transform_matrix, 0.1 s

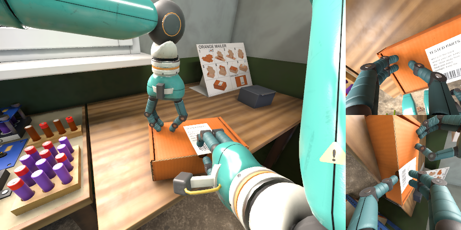R 401 -74 91, 86 8 -50, 50 9 86, 22, tips 0 -20 146, 12 19 147, -12 19 146. L 501 19 91, 3 3 -100, -28 -96 -4, 20, tips 0 19 146, 12 -18 147, -12 -18 147. Base. Head 0 31. Camera 197 0 308, 86 0 -51, 0 -100 0
right matrix: -0.116 0.496 0.861 0.401 0.993 0.089 0.082 -0.074 -0.036 0.864 -0.502 0.091; gripper: 0.022; thumb: 0.000 -0.020 0.146; index: 0.012 0.019 0.147; middle: -0.012 0.019 0.146
left matrix: 0.960 -0.277 0.033 0.501 -0.278 -0.960 0.027 0.019 0.024 -0.035 -0.999 0.091; gripper: 0.020; thumb: 0.000 0.019 0.146; index: 0.012 -0.018 0.147; middle: -0.012 -0.018 0.147
base: 0.000 0.000 0.000
head: -0.002 0.541

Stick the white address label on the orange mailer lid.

right matrix: -0.175 0.494 0.852 0.403 0.985 0.095 0.147 -0.073 -0.008 0.864 -0.503 0.088
left matrix: 0.960 -0.277 0.030 0.501 -0.278 -0.960 0.028 0.019 0.021 -0.036 -0.999 0.084; gripper: 0.021; index: 0.012 -0.017 0.147
head: -0.003 0.541
